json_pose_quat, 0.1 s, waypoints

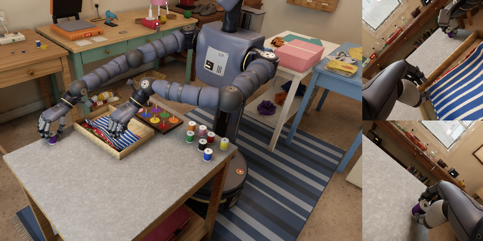R 851 -238 814, 33 4 -94, 93 13 33, 28, tips 15 24 125, 21 66 125, 4 67 126, -12 60 122, -28 63 109. L 668 -35 861, 14 -2 -99, -98 12 -14, 23, tips 15 -28 124, 21 -66 125, 4 -66 125, -13 -66 121, -27 -68 109. Base. Camera 1101 669 1525, -61 -53 -59, -69 72 7
{"right": {"position": [0.851, -0.238, 0.814], "rotation": [0.112, 0.649, 0.742, 0.126], "gripper": 0.028, "thumb": [0.015, 0.024, 0.125], "index": [0.021, 0.066, 0.125], "middle": [0.004, 0.067, 0.126], "ring": [-0.012, 0.060, 0.122], "little": [-0.028, 0.063, 0.109]}, "left": {"position": [0.668, -0.035, 0.861], "rotation": [0.046, -0.661, 0.747, -0.056], "gripper": 0.023, "thumb": [0.015, -0.028, 0.124], "index": [0.021, -0.066, 0.125], "middle": [0.004, -0.066, 0.125], "ring": [-0.013, -0.066, 0.121], "little": [-0.027, -0.068, 0.109]}, "base": [0.000, 0.000, 0.000]}

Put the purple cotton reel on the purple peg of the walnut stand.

{"right": {"position": [0.851, -0.238, 0.825], "rotation": [0.108, 0.647, 0.744, 0.126], "gripper": 0.013, "thumb": [0.016, 0.033, 0.123], "index": [0.021, 0.063, 0.125], "middle": [0.004, 0.062, 0.124], "ring": [-0.013, 0.060, 0.122]}, "left": {"index": [0.021, -0.065, 0.125], "middle": [0.004, -0.065, 0.125], "ring": [-0.013, -0.067, 0.121], "little": [-0.027, -0.069, 0.109]}, "base": [0.000, 0.000, 0.001]}
